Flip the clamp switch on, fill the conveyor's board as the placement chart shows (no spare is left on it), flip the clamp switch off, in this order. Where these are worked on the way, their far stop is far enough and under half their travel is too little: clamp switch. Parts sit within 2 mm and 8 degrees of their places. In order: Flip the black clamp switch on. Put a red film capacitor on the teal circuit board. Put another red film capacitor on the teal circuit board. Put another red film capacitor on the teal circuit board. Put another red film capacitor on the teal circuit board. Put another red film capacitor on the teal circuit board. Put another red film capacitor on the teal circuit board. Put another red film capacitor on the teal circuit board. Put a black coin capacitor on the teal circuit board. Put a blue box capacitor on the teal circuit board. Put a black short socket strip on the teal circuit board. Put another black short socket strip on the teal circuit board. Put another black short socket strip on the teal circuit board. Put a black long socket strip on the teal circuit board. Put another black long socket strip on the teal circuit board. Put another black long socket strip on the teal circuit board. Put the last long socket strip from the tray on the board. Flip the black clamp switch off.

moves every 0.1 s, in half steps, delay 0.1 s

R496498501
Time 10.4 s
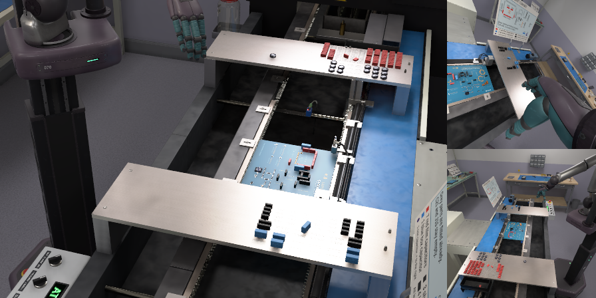C534 R486664605500600500540500408096t515488623i521606624m504606625r487607622l472604602e397569647

Rm500498500
Ri498500500m500481499r500489501l500498501
Ri496500500m500456485r500458494l502476507
R498500500i495500500m502445462r502437467l506446496
Rm502459456r503450448l507439468
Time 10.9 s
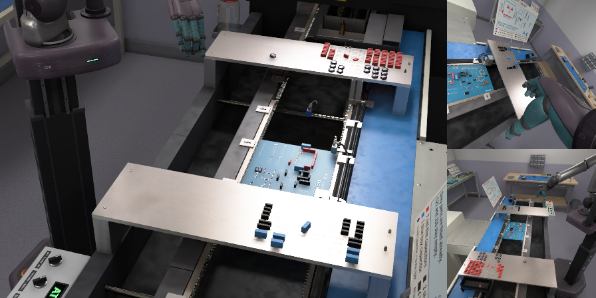C534 R486664605500600500540500408085t515488623i518605624m504572617r487576620l473589608e397569647

Ri498500500m502483469l505462455
Rl501489465
Rm500499494l500500486
Rm500500496r500500495l501500495
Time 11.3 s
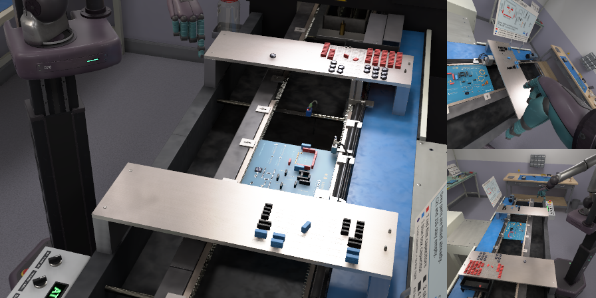C534 R486664605500600500540500408072t515488623i515605624m506544578r490540571l478538564e397569647

R496502501l501501497
R496512501r500501497l500501497e500514500
R496526501l500501499e500528500
R498542500e500544500
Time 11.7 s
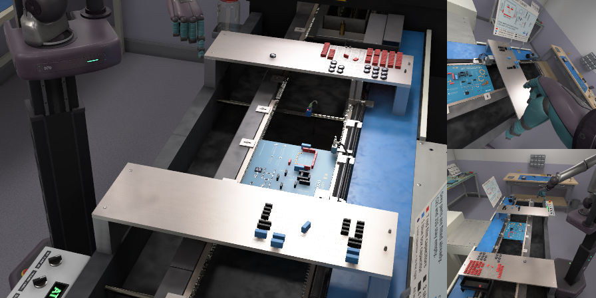C534 R486665605500600500540500408072t515488623i515605624m506544575r490540566l479539560e397570647

R498552500e502550500
R498562500e506554497
R496562501e506554497
R496558501e504552499
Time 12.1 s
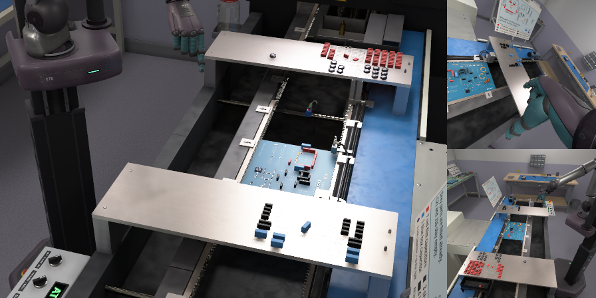C534 R486675605500600500540500408072t515488623i515605624m506544575r490540566l479539560e397578647

R496550501e500550500
R498548500e500550500
R498548500e500552500
R498548500e500552500
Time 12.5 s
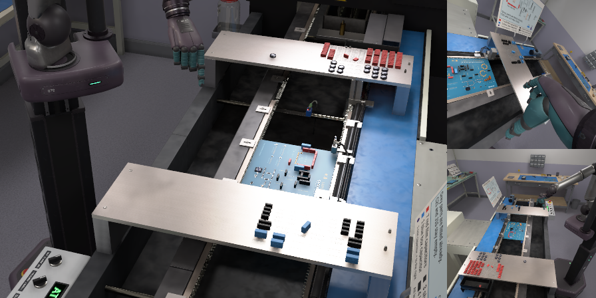C534 R486684605500600500540500408072t515488623i515605624m506544575r490540566l479539560e398587646

R496548501e498552500
R496550501e500552500
R496550501e500552500
R498550500e500552500
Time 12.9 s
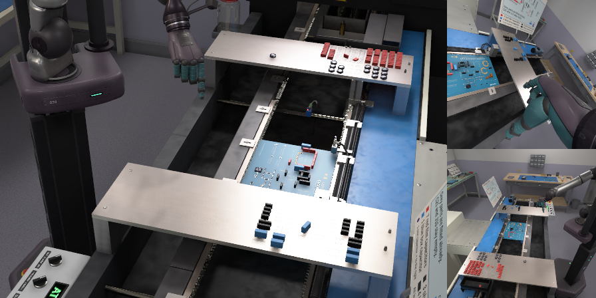C534 R486693605500600500540500408072t515488623i515605624m506544575r490540566l479539560e398596647

R498548500e500552500
R498542500e496552501
R496532501e494544503
Re494528503
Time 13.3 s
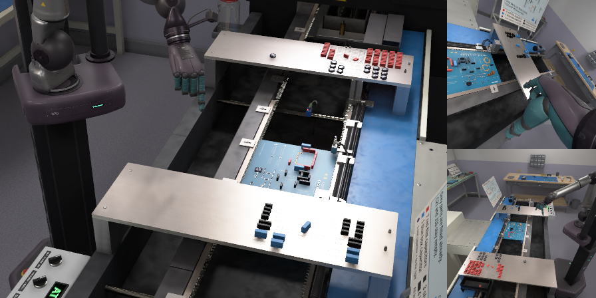C534 R486702605500600500540500408072t515488623i515605624m506544575r490540566l479539560e397605647

R498506500
hold
hold
hold
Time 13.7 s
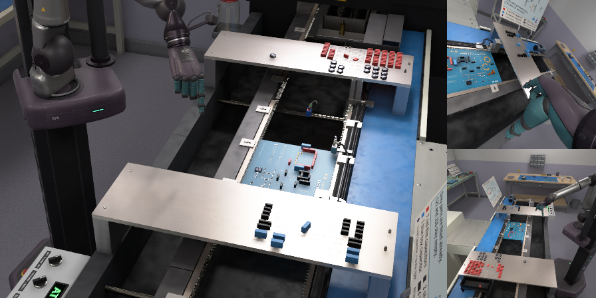C534 R486703605500600500540500408072t515488623i515605624m506544575r490540566l479539560e397608647

hold
R483502484t500510501i500490501
R467506467t500512501i500489501
R447512443t500514501i500487501
R432516427t500512500i500487500
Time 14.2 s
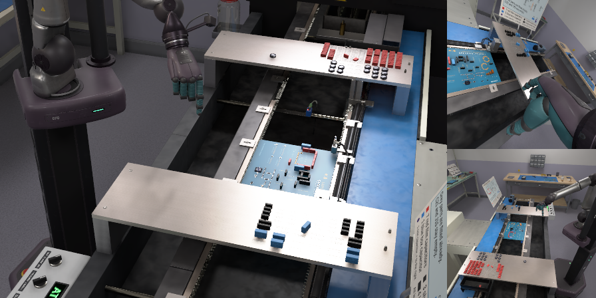C534 R484704603500600500540500408059t515496624i515596625m506544575r490540566l479539560e396608647

R422516415500504500500t500513500i500487500
R415518408500508500500t500513500i500488500
R412518404500510500500t500512500i500488500
R412518404500510498500t500510500i500488500
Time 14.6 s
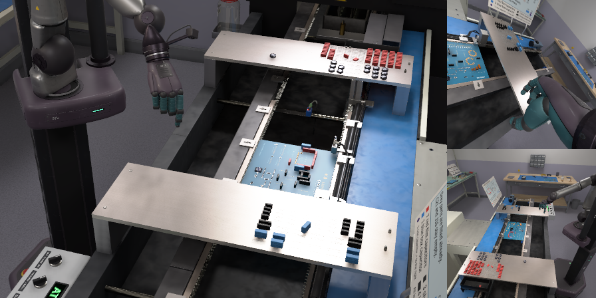C534 R470707587500600500537501407033t515513624i515579625m506544575r490540566l479539560e392608648

R412518404500510498500t500509500i500495500
R413518406498508500500t500507500i500496500
R413518406498508500500t500503500i499497500
R413520406498510500500i500497500
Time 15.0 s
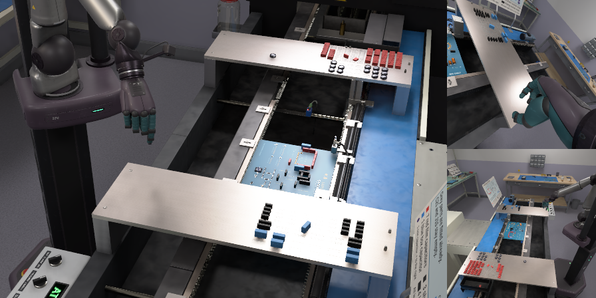C534 R458710572500600501533500405019t515523625i516571625m506544574r490540566l479539560e392608647

R412520404500510500500t501510497i501488497m500500498r500500498l500500498
R412518404500510500500t500505499i500495499m500500499r500500499l500500499
R412518404500510500500t501510498i501491498m500500497r500500497l500500498
R412518404498510500500t499495502i499506502m500500501r500500501l500500501
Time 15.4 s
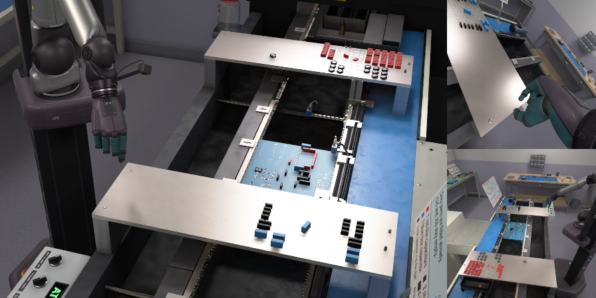C534 R443713555500600501527501404008t516530623i516562624m506544573r490540565l479539559e395609641

R412518404498508500500
R412520404498508500500t499493501
R413524406500510500500
R415530410500510498500
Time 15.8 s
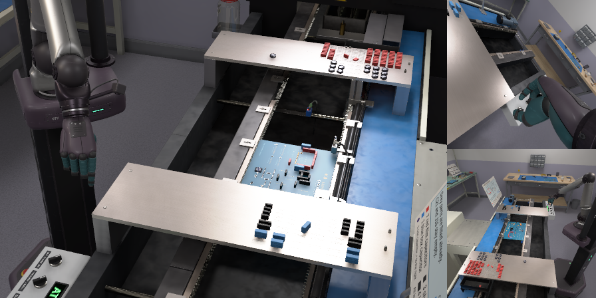C534 R427717536500600500522501402015t515526624i515568626m506544574r490540566l479539560e395612626

R421550419500510498500
R429572432498510500500
R446596454498508500500
R461608470498508500500
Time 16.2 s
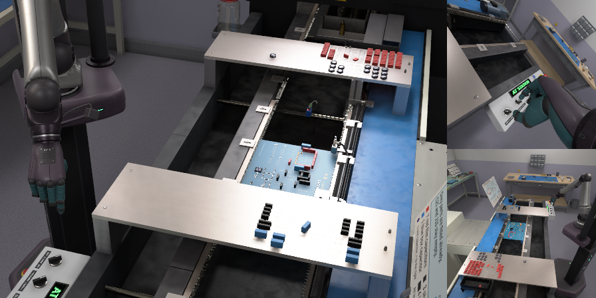C534 R415725523500600501516501401015t515525624i515568626m506544574r490540566l479539560e393616615

R476608486
R487598492
R494578499
R496556501
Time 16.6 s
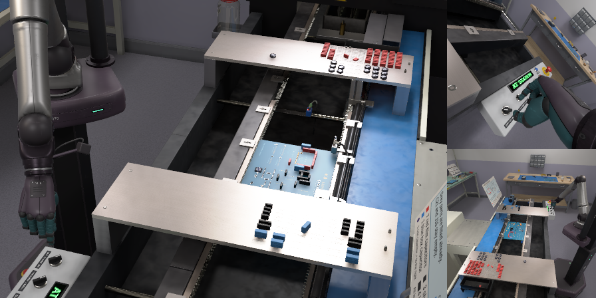C534 R410743519500600501513501401016t515525624i515568626m506544574r490540566l479539560e394624601

R498532502
hold
hold
hold
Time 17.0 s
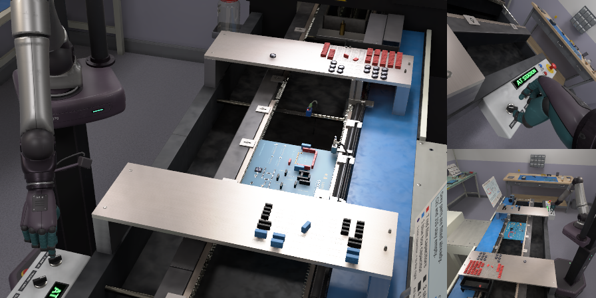C534 R410751519500600500513500401016t515525624i515568626m506544574r490540566l479539560e396627596

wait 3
R498498502
hold
hold
R497514505
R497530505
R497538505
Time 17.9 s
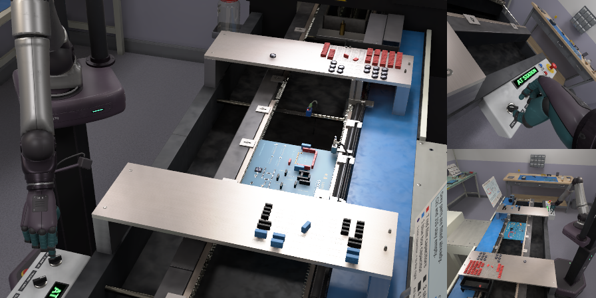C534 R410752519500600500513500401016t515525624i515568626m506544574r490540566l479539560e396628596

R498534502
R498524502
R498516502
hold
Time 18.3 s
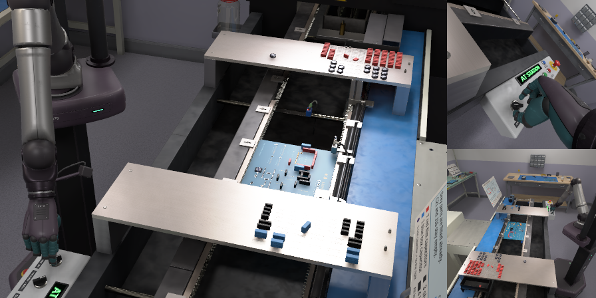C534 R409758519500600500513500401016t515525624i515568626m506544574r490540566l479539560e397631592

hold
hold
Rt500505500i500494499
hold
Ri500495500
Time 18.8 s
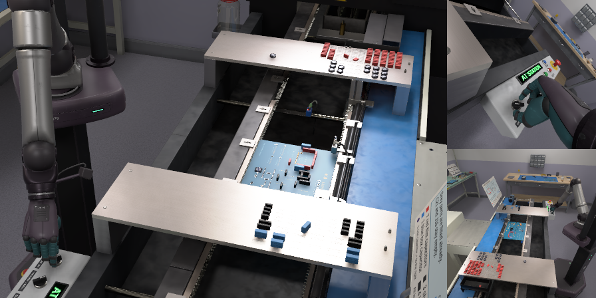C534 R409759519500600500513500401012t515527624i515565625m506544574r490540566l479539560e397632591

Rt500504500i500496500
Ri500496500
Rt500503500i500495500
Rt500504500i500496500
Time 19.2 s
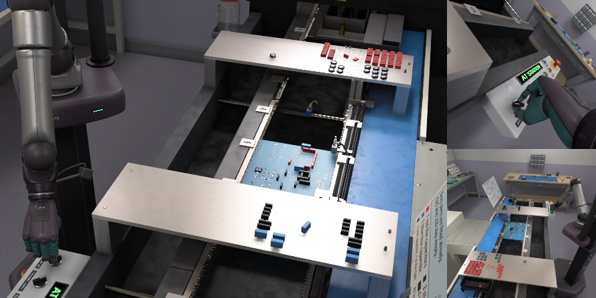C534 R409759519500600500513500401005t515532624i516560625m506544574r490540566l479539560e397632591

Rt500504500i501495500
Rt500504500i500500499
Rt500504500
Rt501508498i502490497m500500499r500500499l500500499
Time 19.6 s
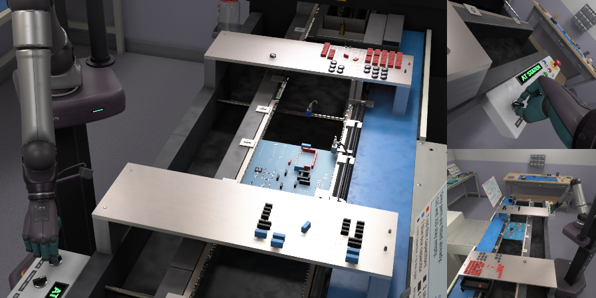C534 R409759519500600500513500401000t515535624i516558625m506544574r490540566l479539560e397632591

Rt502516494i503481493m500500497r500500497l500500497
Rt502512495i503484495l501500497
Rt501509496i502488496m500500497r500500497
R498498502500504500500m500500497r500500497l501501498
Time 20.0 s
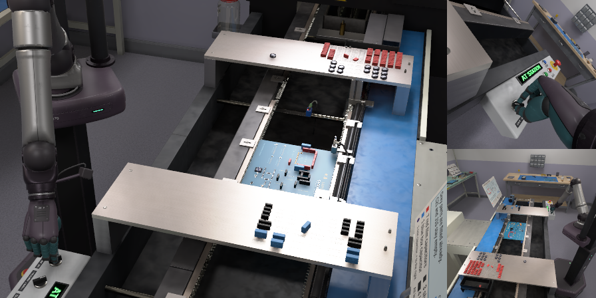C534 R409759519500600500513500401000t515537624i517556625m506544571r490540563l479539557e397632591

R499500504502526500500t502510497i501489496m500500497l501500498
R499500504502550500500t502511497i502488496m500500497r500500497l500500498
R499500504502568500500t502514495i502485494m500500497r500500497l500500498
R499500504500576502500t503517494i503482493m500500497l500500498
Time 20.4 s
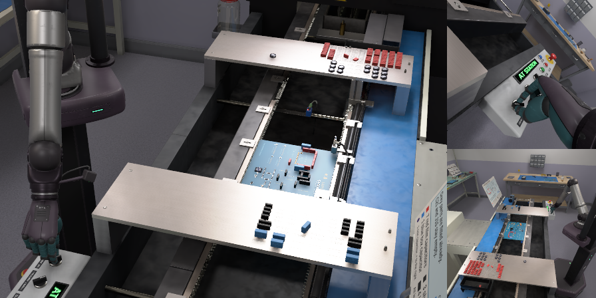C534 R409759519501600501495501400000t515537624i517556626m506544568r491540560l479540555e406632593

R498500502500582502500t503519493i503479491m500500497r499501497l500501498
R500500502500588502500t504521491i504477489m500500497l500501498
R502498502500596502500t504523490i502476488m500501498
R502498502498602502500m500501498r500501499l500501499
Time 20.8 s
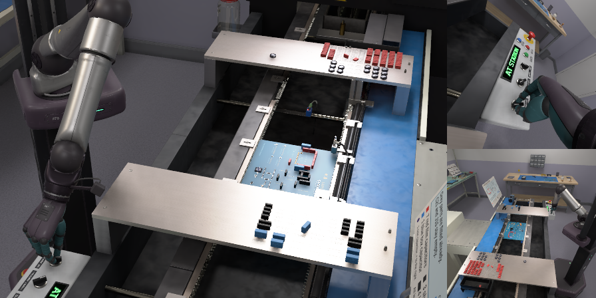C534 R409759519501600501449502414000t514537624i517555625m506544564r490541557l479541552e438643602

R503498504498604502500i504477489
R502498502500606502500r500502499
R500498502500606502500
R500498502502606502500
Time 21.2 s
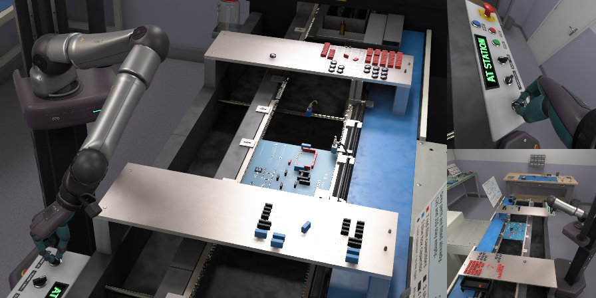C534 R409759519501600500408501460000t514538624i517555625m506545562r490542556l478542551e459667609

R500498502502604502500
R500498502502580500500
R500498502500546500500
Rt508522491
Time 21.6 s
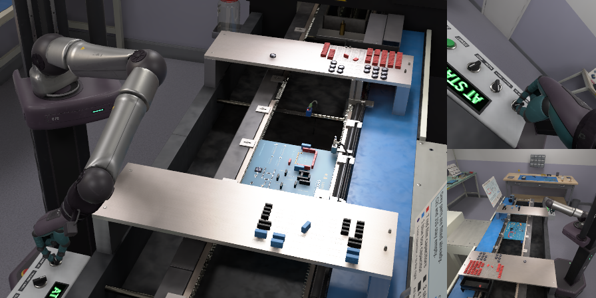C534 R409759519500600500401500515000t512538623i517555625m506545562r490543556l478542551e458680601

hold
Rt510522491
Rt509520492i503479490
Rt504510497i501490496
Rt500499500i500501500
Rt500498500i500502500
Rt500496500i500504500
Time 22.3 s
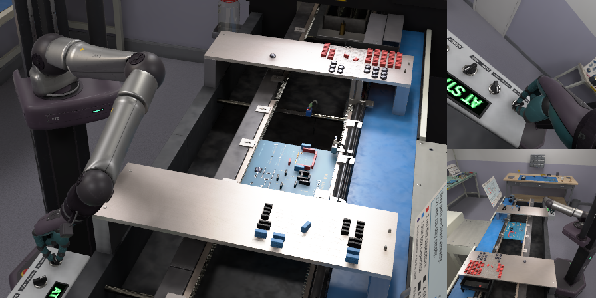C534 R409759519500600500402500519000t512537624i517556626m506545562r490543556l478542551e457680599

Rt502488500i499511499m500500502r500499502l500499502
Rt502490500i498512499m500499507r500498506l500499503
Rt503493500i498510499m500500507r500499505l501497504
Ri499502500m500500506r500499503l501499505
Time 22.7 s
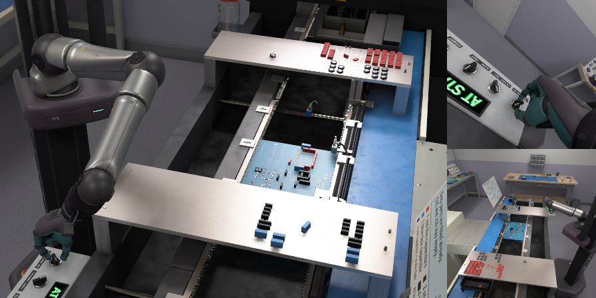C534 R410759519500600500402500519013t513527624i516567625m506544565r490542558l478541553e457680599

Rt501500501m500499505r500500502
Rm500500502r500500502l500500503
R496484501m500500502r500500502
R496462501m500500502r500500502l500500502
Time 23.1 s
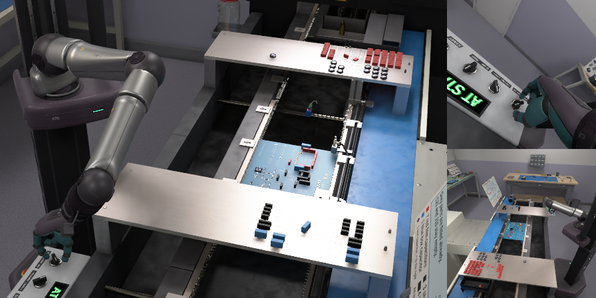C534 R410759519500600500402500519016t515525624i515569625m506544572r490541563l479539558e457680599

R496438503500494500500r500500502
R499422504500486500500e505460521
R499418506500474500500r500499501e509452533
R499422506500464500500r500499501e510448541
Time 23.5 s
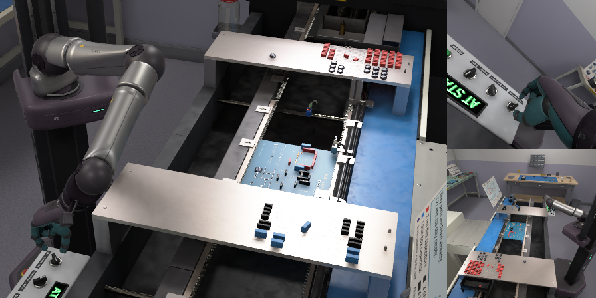C534 R409750519500600500401500515016t515526625i515569625m506543574r490541565l478539560e457675601

R499426508500456500500e509442547
R497428509500454500500
R502430510500454500500
R504432512500454500500
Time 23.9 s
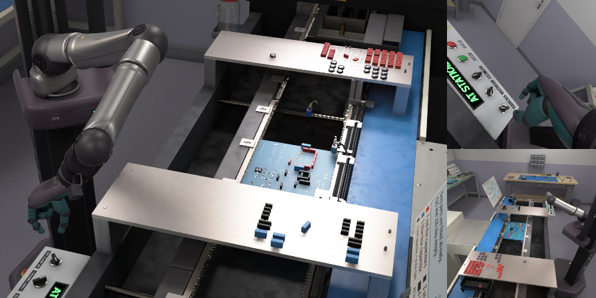C534 R410737520500600500400500492016t515526625i515569625m506543574r490540566l478539560e459665609

R512434514500452500500
R523440519498452500500
R536448523498452500500
R545460528498454500500
